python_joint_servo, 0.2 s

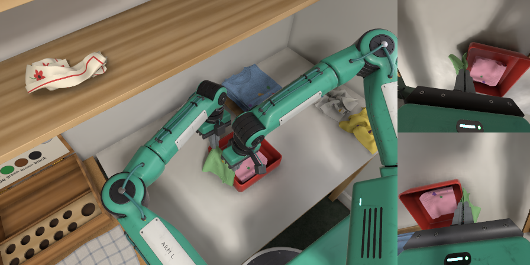R joints 121 22 -108 116 110 -67 86, 460 -4 141, 8 10 -99, -4 99 10, 3. L joints 101 14 -92 83 108 -100 -106, 570 3 140, -18 9 -98, 5 -99 -10, 2. Torso joints 473. Base. Camera 134 279 938, 52 -26 -81, -53 -84 -7
right.servo_j([2.119, 0.377, -1.892, 2.028, 1.917, -1.168, 1.493])
right.gripper.move(0.003)
left.servo_j([1.764, 0.237, -1.608, 1.457, 1.891, -1.747, -1.850])
left.gripper.move(0.002)
torso.move(0.473)
base.move(0.000, 0.000, 0.000)

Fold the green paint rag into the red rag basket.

right.servo_j([2.108, 0.446, -1.931, 2.078, 1.881, -1.123, 1.472])
right.gripper.move(0.000)
left.servo_j([1.750, 0.167, -1.629, 1.409, 1.871, -1.744, -1.835])
left.gripper.move(0.001)
